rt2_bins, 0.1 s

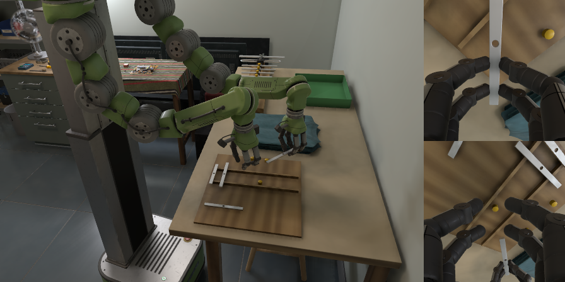R 504 -24 159, -1 19 -98, -76 64 13, 23, tips 18 -20 147, 18 20 147, -18 19 147, -18 -19 146. L 624 175 103, 1 0 -100, -83 56 -1, 6, tips 18 11 146, 18 -11 147, -18 -11 146, -18 11 146. Base. Camera 776 -887 827, -35 76 -54, 92 39 -4

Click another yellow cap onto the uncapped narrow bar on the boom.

0 133 141 116 128 123 154 207 128 128 128 128 128 128 128 128 128 128 128 128 131 137 135 127 128 96 255 128 128 128 128 128 128 128 128 128 128 128 128 128 128 128
